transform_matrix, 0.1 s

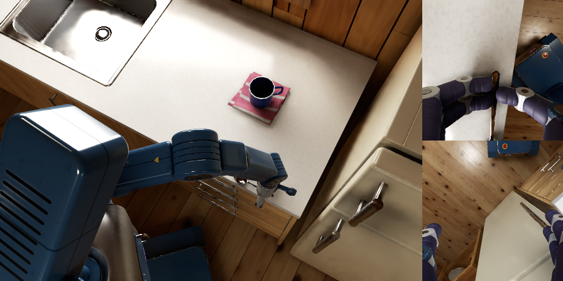R 546 -225 330, 0 0 -100, 0 100 0, 126, tips 0 -75 146, 12 74 147, -12 74 147. L 546 159 -1, 0 0 -100, -69 -72 0, 3, tips 0 12 129, 12 -8 130, -12 -8 130. Camera 368 -143 1316, 4 37 -93, 96 -26 -6
right matrix: -1.000 0.000 -0.003 0.546 0.000 1.000 0.000 -0.225 0.003 0.000 -1.000 0.330; gripper: 0.126; thumb: 0.000 -0.075 0.146; index: 0.012 0.074 0.147; middle: -0.012 0.074 0.147
left matrix: 0.723 -0.691 0.002 0.546 -0.691 -0.723 -0.001 0.159 0.002 -0.001 -1.000 -0.001; gripper: 0.003; thumb: 0.000 0.012 0.129; index: 0.012 -0.008 0.130; middle: -0.012 -0.008 0.130

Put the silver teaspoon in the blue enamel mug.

right matrix: -1.000 0.000 -0.002 0.546 0.000 1.000 0.000 -0.225 0.002 0.000 -1.000 0.330
left matrix: 0.723 -0.691 0.002 0.546 -0.691 -0.723 -0.001 0.159 0.002 -0.001 -1.000 0.002; gripper: 0.000; thumb: 0.000 0.010 0.128; index: 0.012 -0.006 0.129; middle: -0.012 -0.006 0.129
